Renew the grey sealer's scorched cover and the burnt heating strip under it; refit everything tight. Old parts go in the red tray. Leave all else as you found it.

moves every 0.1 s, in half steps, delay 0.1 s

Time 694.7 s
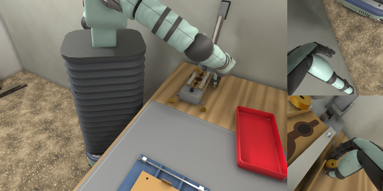C539 R601644456500600500552500585029t513519604i519558605m505563605e545564392 L419715564428567518431429487081t513510603i518411604m503411605e420599540

R491414503500540500500
R476424510499554503500
R464442518501566502500i501502500
R454462526500580500500
R444476533499590498500t500499500
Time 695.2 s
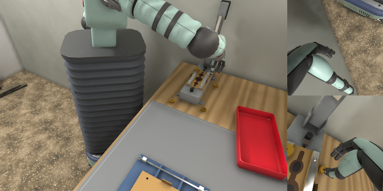C539 R595626459499600500585501552030t512518604i520560605m505562605e545556384 L419715564428567518431429487081t513510603i518411604m503411605e420599540

R437482538499596498500
R435486539500596500500e495566580
R440494535500592500500e489566592
R450504527498590501500e478570598
R468518517498574501500
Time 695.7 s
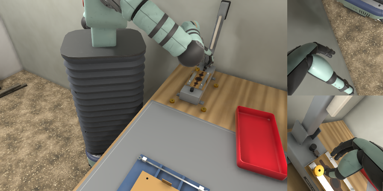C539 R579623468500600501595500467031t512518604i520561605m505562605e542573400 L419715564428567518431429487081t513510603i518411604m503411605e421599540

R484528508498552501500
R494528502499530503500
R497526499499512503500
R497516499500504500500
hold
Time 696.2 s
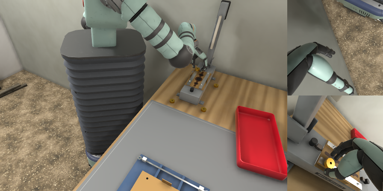C539 R576629470500600500578500437031t512518604i520561605m505562605e537583413 L419715564428567518431429487081t513510603i518411604m503411605e420599540

hold
R499498498500498500500t500501500m501499500
R499498498500496500500t500504500i500497500m501495500
R497498499500492500500
R497498499500490500500t500504500i500497500m500495500
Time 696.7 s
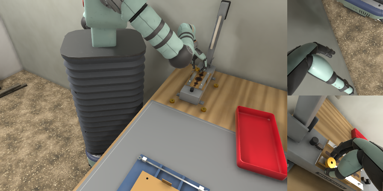C539 R576630470500600500579500438027t512519604i520560605m506559605e537583413 L419715564428567518431429487081t513510603i518411604m503411605e420599540

R500498500500484500500t500504500i500497500m500495500
R500496500500474500500i500497500
R499496498500458500500t500499500i500497501m499500500
R499498498500440500500t500498500i500497501e524458446
R499498498501418502500t501510498i499497499m500494498
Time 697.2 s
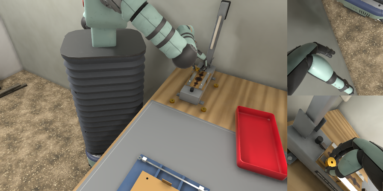C539 R576630470500600500593500463022t513521604i520556605m505556606e539580407 L419715564428567518431429487081t513510603i518411604m503411605e420599540

R499496498501402502500t503531488i498487495m500484493
R499496498503394501500t506544474i497479490m499477487e518428429
R499496498503392501500t506541475i497480491m498478488
R500496500501392502500t505538478i497481492m498479489
R498496501501396502500t504533483i497484494m499482492e528414484
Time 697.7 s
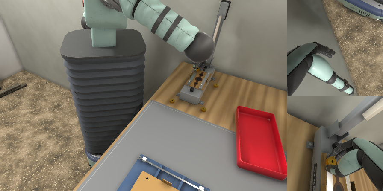C539 R576630470500600499585501553015t514526604i520554605m506553605e545563389 L419715564428567518431429487081t513510603i518411604m503411605e421599540

R498494501503418501500t502529486i497487495m499484493
R499494503503442501500t502523491i496490497m499486495
R497496503503452501500t501516495i497494498m499490496
R491498505501454502500t500508498i499497500m499494498
R490500508501456502500t500505499i500499500m499495498e544382627
